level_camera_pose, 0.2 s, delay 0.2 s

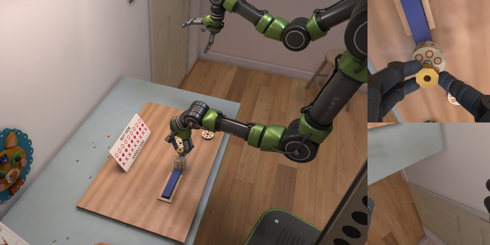R 79 718 1342, -57 76 32, -66 -65 37, 126, tips 0 -75 146, 12 74 147, -12 74 147. L 16 957 878, 0 100 0, -75 0 66, 18, tips 0 18 144, 12 -17 146, -12 -17 146. Base. Camera 1083, 2 68 73, 100 -3 0
R520679585443576532434435537126t500500500i500500500m500500500 L504739469500600500425500566018t500500500i500500500m500500500 B500500500

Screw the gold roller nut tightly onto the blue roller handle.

R520679585443576533434435537126 L504742470502600497425503566003t500489496i500510496m500509497
